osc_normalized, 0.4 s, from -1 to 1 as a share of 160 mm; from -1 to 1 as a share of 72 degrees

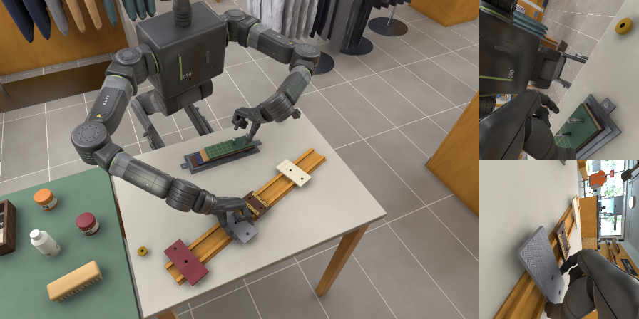R 675 -236 21, 64 5 -76, -8 100 0, 33, tips 15 14 124, 15 79 125, 6 44 64, -10 41 57, -21 41 52. L 410 -27 71, -12 -44 -89, 96 -27 0, 44, tips 14 -6 125, 14 -86 125, 7 -43 66, -10 -42 58, -22 -41 53. Base. Camera 1026 -527 872, -50 40 -76, 63 78 0

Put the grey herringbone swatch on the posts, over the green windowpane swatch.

[0.000, 0.000, 0.000, 0.000, 0.000, 0.000, 0.63, 0.000, 0.000, 0.000, 0.000, 0.000, 0.000, 0.000, 0.006, -0.004, -0.005, 0.006, -0.008, -0.002, 0.006, -0.004, 0.144, 0.046, 0.135, -0.005, -0.002, 0.175, 0.06, 0.000, -0.006, 0.000, 0.006, 0.003, 0.000, 0.000, -0.005, 0.026, 0.001, 0.005, 0.032, 0.002, 0.007, 0.027, 0.000, 0.000, 0.000]
